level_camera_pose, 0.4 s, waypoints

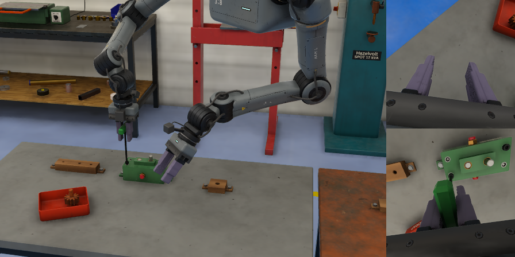R -243 803 1714, 0 100 0, 98 0 -22, 22. L -95 789 1419, -57 77 -27, -42 0 91, 52. Base. Camera 971, 0 41 91, 100 0 0
R439701679500600500598500478022 L476697605443577473458500591052 B500500500

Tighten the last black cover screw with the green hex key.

R439701678500600500579500561000
